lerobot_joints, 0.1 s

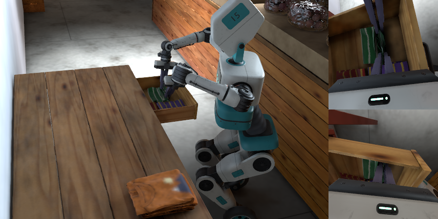R joints 103 69 -109 102 -72 72 -82, 447 -306 702, 3 30 -95, -93 -33 -14, 7. L joints 105 -10 -110 89 -96 49 34, 412 -207 701, 26 -37 -89, -93 -33 -14, 9. Torso joints 142. Base. Camera 375 1807 1864, 2 -85 -53, -100 -6 6
{"right_j1.pos": 102.5, "right_j2.pos": 69.3, "right_j3.pos": -108.6, "right_j4.pos": 102.0, "right_j5.pos": -72.4, "right_j6.pos": 71.8, "right_j7.pos": -82.2, "right_grip.pos": 6, "left_j1.pos": 105.3, "left_j2.pos": -10.2, "left_j3.pos": -110.2, "left_j4.pos": 89.5, "left_j5.pos": -95.9, "left_j6.pos": 49.0, "left_j7.pos": 33.5, "left_grip.pos": 7, "t1.pos": 141.5, "forward.pos": 0.0, "left.pos": 0.0, "turn_left.pos": 0.0}

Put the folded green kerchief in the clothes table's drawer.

{"right_j1.pos": 102.4, "right_j2.pos": 68.6, "right_j3.pos": -108.4, "right_j4.pos": 101.2, "right_j5.pos": -72.1, "right_j6.pos": 71.9, "right_j7.pos": -82.4, "right_grip.pos": 20, "left_j1.pos": 105.1, "left_j2.pos": -9.8, "left_j3.pos": -110.2, "left_j4.pos": 89.1, "left_j5.pos": -95.7, "left_j6.pos": 48.8, "left_j7.pos": 32.9, "left_grip.pos": 20, "t1.pos": 141.5, "forward.pos": -0.1, "left.pos": 0.0, "turn_left.pos": 0.0}
